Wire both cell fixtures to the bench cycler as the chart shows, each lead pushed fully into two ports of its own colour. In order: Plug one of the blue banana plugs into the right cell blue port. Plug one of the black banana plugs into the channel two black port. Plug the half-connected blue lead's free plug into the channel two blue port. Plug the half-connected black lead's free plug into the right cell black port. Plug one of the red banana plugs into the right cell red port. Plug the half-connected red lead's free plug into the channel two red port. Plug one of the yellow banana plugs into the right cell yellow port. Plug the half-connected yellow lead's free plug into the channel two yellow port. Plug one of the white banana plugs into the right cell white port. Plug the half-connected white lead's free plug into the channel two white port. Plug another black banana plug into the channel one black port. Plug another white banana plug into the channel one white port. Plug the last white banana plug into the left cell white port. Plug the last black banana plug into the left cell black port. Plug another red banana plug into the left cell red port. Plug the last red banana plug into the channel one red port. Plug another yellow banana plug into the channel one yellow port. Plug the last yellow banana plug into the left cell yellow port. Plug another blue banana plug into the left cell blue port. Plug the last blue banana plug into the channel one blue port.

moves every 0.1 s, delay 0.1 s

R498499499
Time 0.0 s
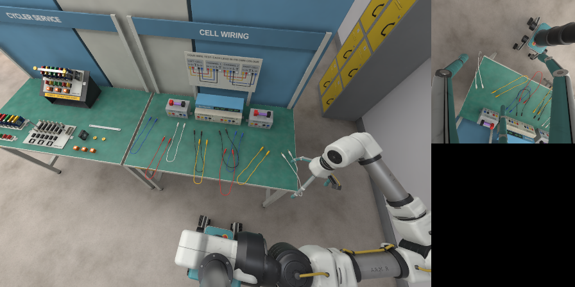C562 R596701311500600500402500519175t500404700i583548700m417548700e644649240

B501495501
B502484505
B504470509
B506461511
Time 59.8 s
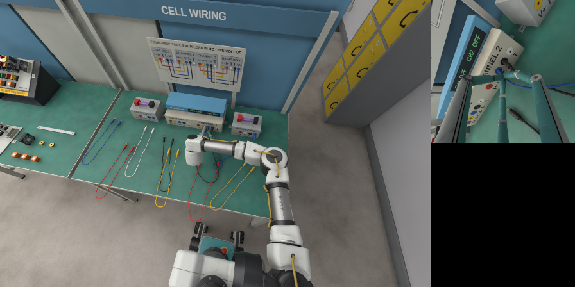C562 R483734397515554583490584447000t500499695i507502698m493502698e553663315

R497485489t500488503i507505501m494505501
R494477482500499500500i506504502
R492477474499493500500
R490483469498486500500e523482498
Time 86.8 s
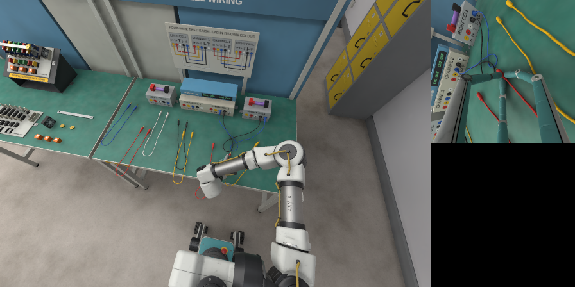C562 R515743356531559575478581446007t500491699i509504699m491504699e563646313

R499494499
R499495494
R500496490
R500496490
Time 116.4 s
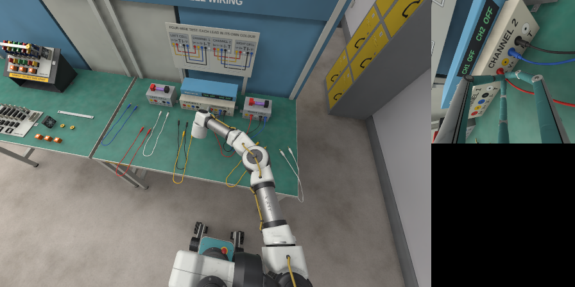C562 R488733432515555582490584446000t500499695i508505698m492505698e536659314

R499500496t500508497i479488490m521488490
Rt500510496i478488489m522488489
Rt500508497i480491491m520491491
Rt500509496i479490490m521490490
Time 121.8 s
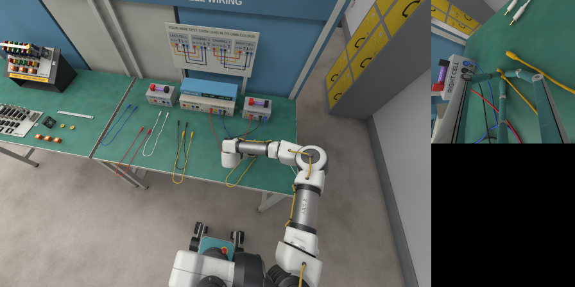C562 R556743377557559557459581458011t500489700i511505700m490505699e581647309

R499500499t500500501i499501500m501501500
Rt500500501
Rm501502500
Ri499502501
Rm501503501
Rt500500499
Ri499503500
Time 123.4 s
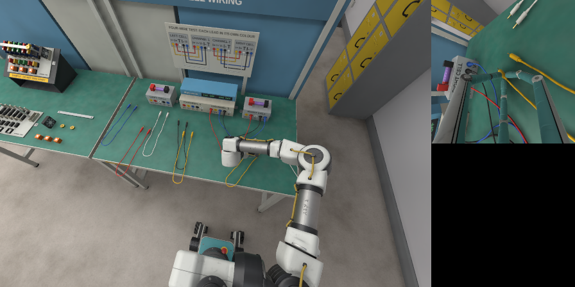C562 R556740377557559557459581458010t500490699i509507700m491508700e582644308

hold
Rm502498499
Ri497498499
hold
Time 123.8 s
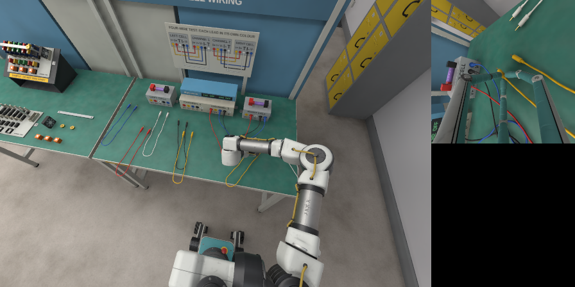C562 R555737377557559557459581458009t500490699i509506700m491506700e582643308

Rm502499499
hold
R500496501t500502501i499499500m501500500
R503487505t500502500i496498499m504498499e502492498
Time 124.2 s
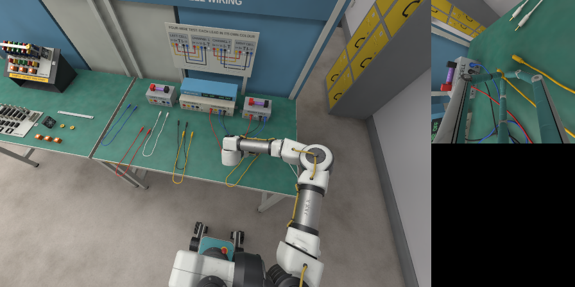C562 R556737377557559557459581458008t500490699i509505700m491505699e582643308

R506478511501499500500t500501499e507486495
R504476517501496500500e508484494
R499480521501491500500
R491486526501486500500m503499499
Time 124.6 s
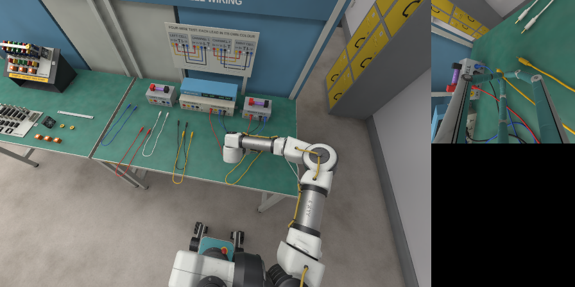C562 R557731380556559559460581458006t500491699i509504700m491504699e583639306

R485492530501481499500
R482495532502479499500
R481497534502478499500
R480497534502478499500
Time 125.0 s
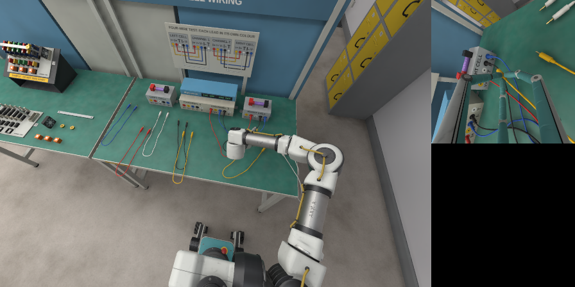C562 R552728391544558569469582452006t500491698i508504700m491504699e585636305

R480497534502477499500e506500497
R481499533502477499500e507502497
R484500531502479500500e505502498
R489506527502486500500e502509501
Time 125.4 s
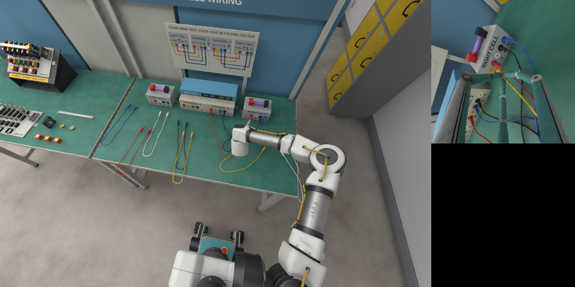C562 R545728404526556579483583447006t500491698i508504700m491504699e587636304

R494511522501492500500
R497516518
R500516515
R500512509
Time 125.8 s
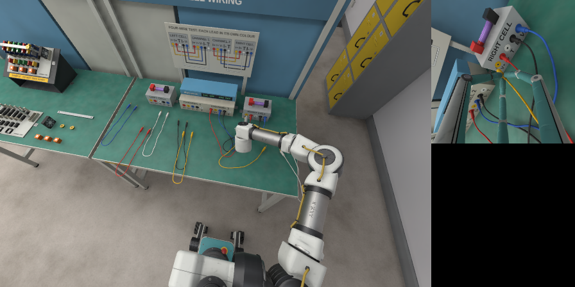C562 R541731412516555582490584446006t500491698i508504700m491504699e586639305

hold
hold
hold
R502498500500502500500
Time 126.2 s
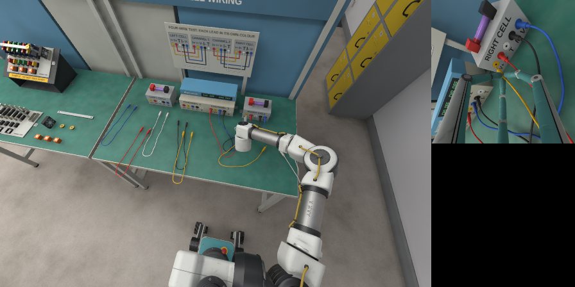C562 R541734415515555582490584446006t500491698i508504700m491504699e585642306

R504499501499503500500
R504498502
R503499504
R501498505
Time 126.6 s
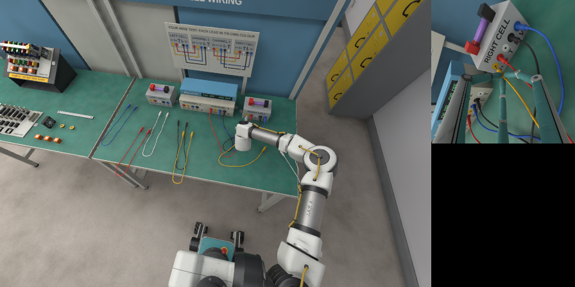C562 R543734415517555582489583446006t500491698i508504700m491504699e585642306

R501498506
R500498505
hold
hold
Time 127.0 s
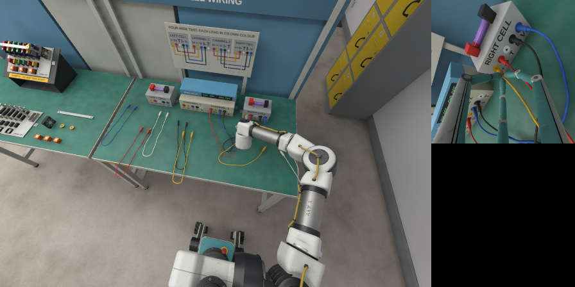C562 R544734417517555581489583446006t500491698i508504700m491504699e584643306

hold
hold
R500498503t500505498i491495496m509496496
R501497506501499500500t500512496i482491492m518491492
R502497509501498500500t500517493i475486487m525487488e498501501
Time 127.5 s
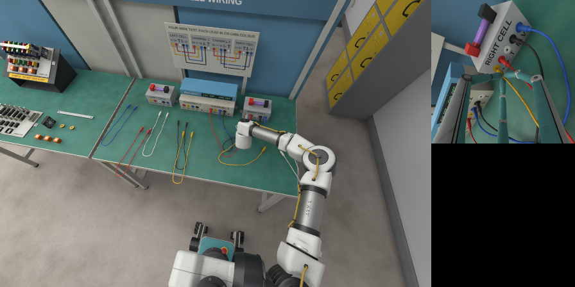C562 R543734418517555581489583446006t500492698i508504700m491504699e584643306

R503496510i475486487m525486488
R503496510t500507497i479489490m520489490
R502497509501499500500t500508497
R503497510t500509497i478488490m522487490
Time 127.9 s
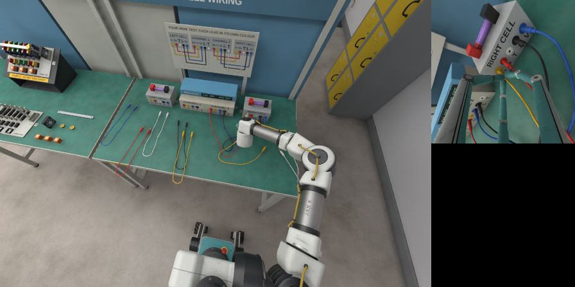C562 R544733420516555582490583446000t500498695i507504699m492505699e584643307

R503497511i477486489m523486489
R503497510
Rt500509497i476484488m524484488
hold
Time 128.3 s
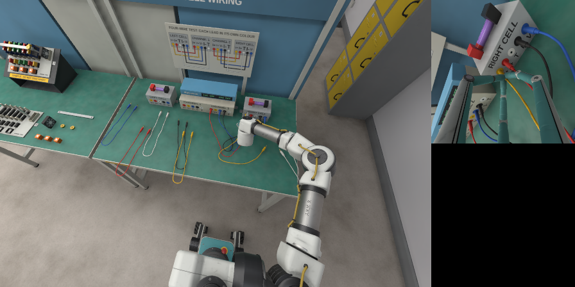C562 R544733422515555582490583446000t500500695i507505699m492506699e584643307

hold
R501498503
R500499500
R499500497
R499500496
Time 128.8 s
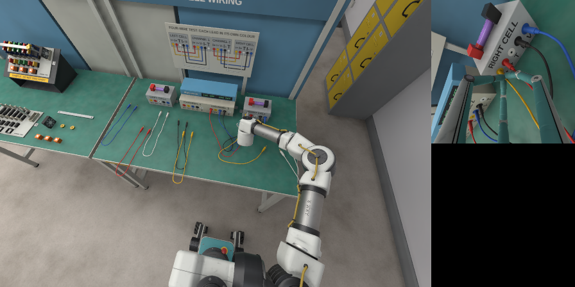C562 R544733422515555582490584446000t500500695i507505699m492506699e584643307

R499500496
Rt500510496i477487488m523487489
R499499497t500509496i478488489m522488489
Ri479489489m521489490
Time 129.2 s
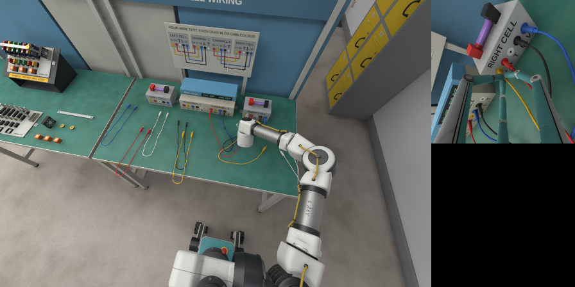C562 R544734421515554583490584447000t500498696i507503699m492503699e585643306

Rt500508496i480490490
Rt500508497m520490491
R499498498t500502499i487495494m513495494
Rt500493503i498501499m502501499
